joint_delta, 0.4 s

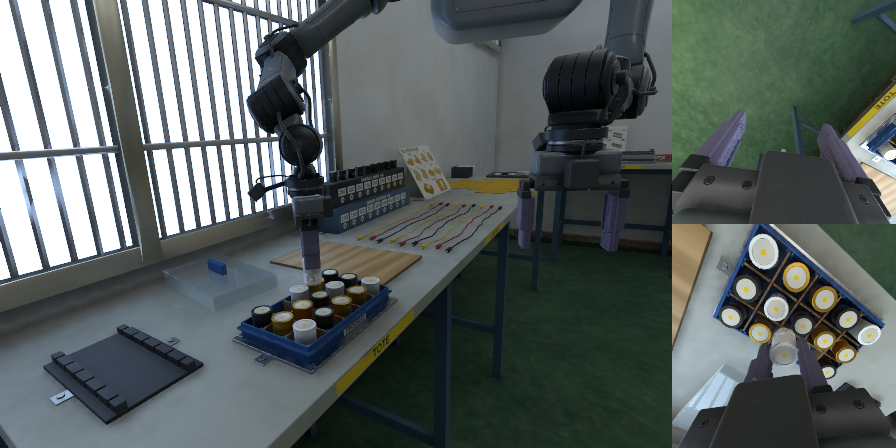R joints 32 51 -58 80 -65 -29 -12, 413 -368 111, 0 0 -100, 91 42 0, 34. L joints 12 -6 -25 81 -5 -95 30, 463 33 170, 0 0 -100, 0 -100 0, 94. Torso joints 677. Base. Camera 1025 -135 332, -93 -27 -24, -27 96 -6

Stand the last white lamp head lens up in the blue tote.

R566458495339500542396466 B500500500
